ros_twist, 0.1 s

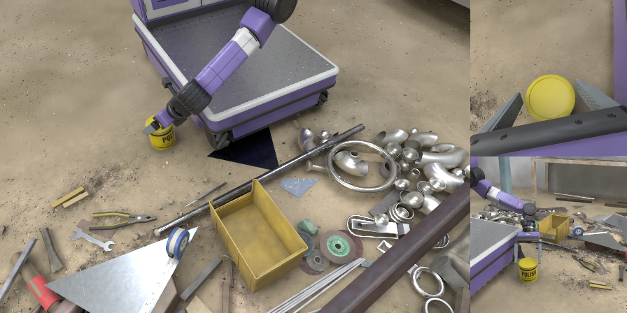R 207 -376 98, -62 -29 -73, -42 91 0, 103. Camera 987 -537 841, -54 32 -78, 50 86 0

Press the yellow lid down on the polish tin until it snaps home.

twist: {linear: {x: 0.000, y: 0.000, z: 0.012}, angular: {x: 0.00, y: 0.00, z: 0.00}}
gripper: {position: 0.102}
